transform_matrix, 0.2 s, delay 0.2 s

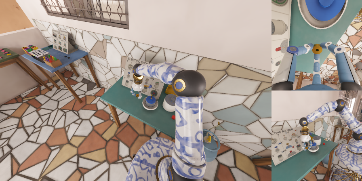R 462 315 940, -1 0 -100, -94 33 1, 22, tips 0 -18 146, 18 10 147, -17 10 146. Base. Camera 14 177 1527, 63 22 -75, 33 -94 0
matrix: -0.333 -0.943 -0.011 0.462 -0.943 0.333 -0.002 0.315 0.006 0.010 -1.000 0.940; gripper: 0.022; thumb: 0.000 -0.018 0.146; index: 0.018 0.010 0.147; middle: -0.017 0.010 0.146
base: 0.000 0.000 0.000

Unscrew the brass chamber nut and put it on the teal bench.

matrix: -0.563 -0.826 -0.006 0.459 -0.826 0.563 0.006 0.378 -0.002 0.008 -1.000 0.874; gripper: 0.008; thumb: 0.000 -0.004 0.139; index: -0.005 -0.001 0.135; middle: 0.003 0.000 0.135
